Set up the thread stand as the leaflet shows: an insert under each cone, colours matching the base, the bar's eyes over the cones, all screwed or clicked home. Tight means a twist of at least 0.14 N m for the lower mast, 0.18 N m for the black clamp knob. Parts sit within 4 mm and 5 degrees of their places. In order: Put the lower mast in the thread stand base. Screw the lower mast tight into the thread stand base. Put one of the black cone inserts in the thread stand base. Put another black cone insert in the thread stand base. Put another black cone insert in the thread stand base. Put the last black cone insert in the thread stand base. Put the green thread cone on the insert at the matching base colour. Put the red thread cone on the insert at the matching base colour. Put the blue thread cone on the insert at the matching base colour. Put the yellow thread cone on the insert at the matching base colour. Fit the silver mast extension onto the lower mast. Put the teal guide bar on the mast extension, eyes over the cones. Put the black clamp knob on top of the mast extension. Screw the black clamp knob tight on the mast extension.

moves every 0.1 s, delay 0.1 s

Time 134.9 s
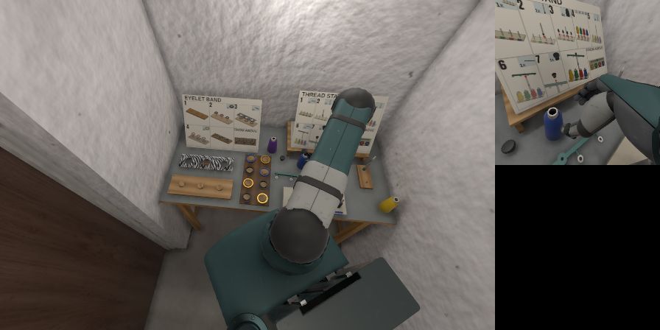C559 R582732400476584548590500544055t515512625i521582626m504582625e567602353

hold
hold
R500500500500500500500
R500501501
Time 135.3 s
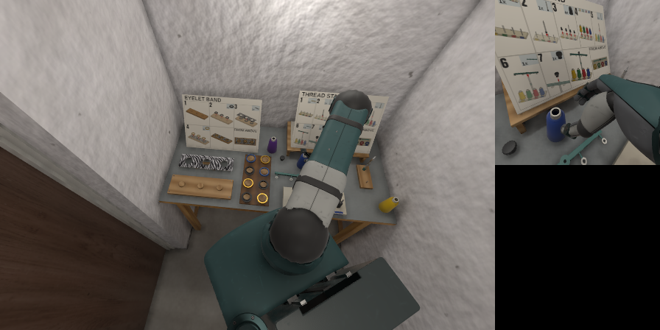C559 R582733401476584549589500545055t515512625i521582626m504582625e567603353

R498506504500499500500
R496513508
R494519511500498500500
R493522512500497500500
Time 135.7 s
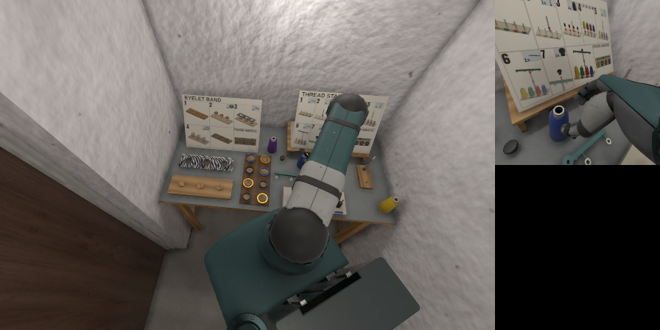C559 R580738404475584548589500546055t515512625i521582626m504582625e566608354

R493521512
R494519510500498500500
R496514508
R497509505500499500500
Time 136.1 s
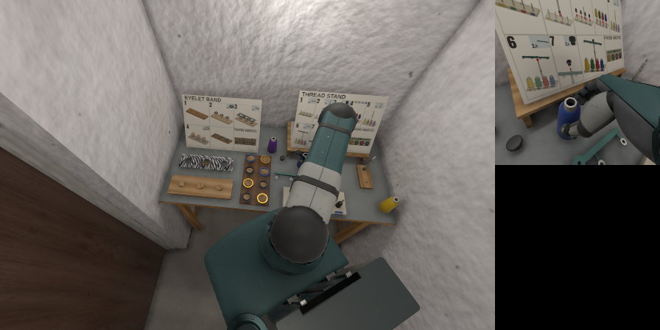C559 R578746408473584548587500549055t515512625i521582626m504582625e563617355

R498505503
hold
hold
Rt500505500i500495500m500495500
hold
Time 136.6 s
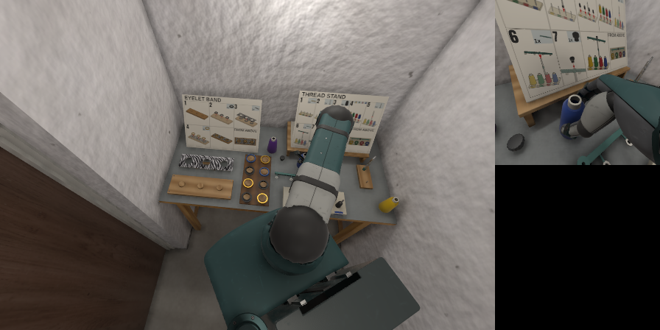C559 R577747409473584547587500550055t515512625i521582626m504582625e563618356

Rt500505500i500495500m500495500
Rt500504500i500494500m500495500
Rt500504500i500494500m500495500
Rt500504500i500494500m500495500
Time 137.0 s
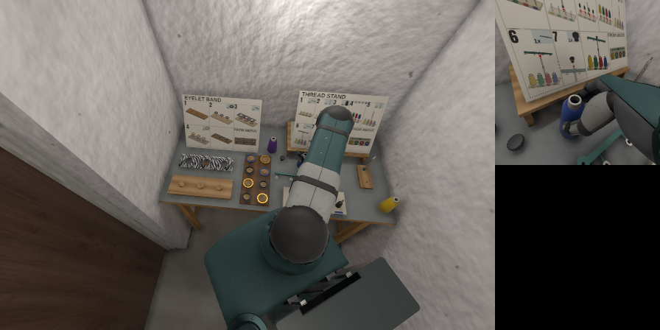C559 R577747409473584547587500550043t515517625i521575626m504575625e563618356

Rt500499500i500499500m500495500
Rt500504499i500496499m500499499
Rt501511498i500493498m500498499
Rt501518497i500489498m500497499
Rm500496499
